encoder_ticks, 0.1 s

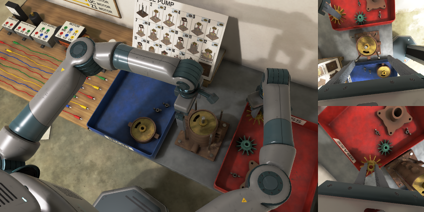R joints 92 30 -96 57 -87 87 -28, 778 -314 962, 0 -1 -100, -81 58 0, 27. L joints 100 1 -87 80 99 -94 -2, 596 -110 1080, 1 0 -100, -99 -15 -1, 128. Torso joints 719. Base. Camera 272 -333 1980, 28 33 -90, 57 -81 -12
3091,2394,959,2693,1062,3034,1728,27,3187,2064,1052,2958,3172,980,2024,128,719,0,0,2048

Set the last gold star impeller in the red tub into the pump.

3157,2406,974,2760,1087,3103,1782,0,3188,2189,1054,3158,3188,987,2100,128,719,0,0,2048
